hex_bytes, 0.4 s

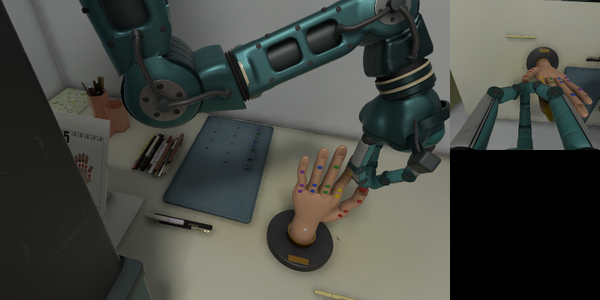R 242 325 298, 3 100 -2, -74 4 67, 0, tips 0 -5 151, 6 3 151, -7 4 152. Base. Camera 553, 2 67 74, 100 -3 0

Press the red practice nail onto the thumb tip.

8017FF87A800800800DA080080080080080080D800800800800800800
